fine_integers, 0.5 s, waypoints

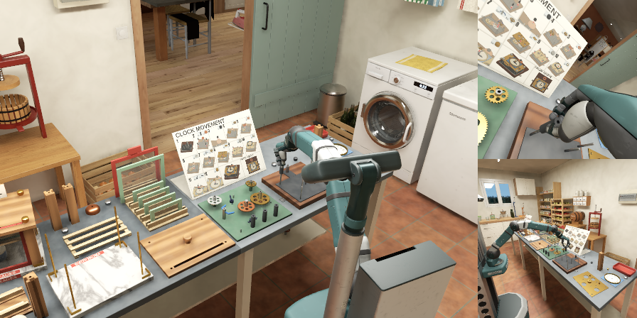R 755 -123 139, 1 -4 -100, 99 -15 1, 9, tips 16 35 124, 22 57 125, 4 59 126. Base. Camera -659 747 1186, 77 -36 -53, -41 -91 3
75453,-12289,13949,23566,20280,-269,859,1553,3453,12436,2154,5684,12522,447,5940,12553,0,0,0

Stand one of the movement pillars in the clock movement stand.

75453,-12289,9349,23570,20269,-282,0,1621,4479,12113,2035,5154,12343,411,5602,12407,0,0,0
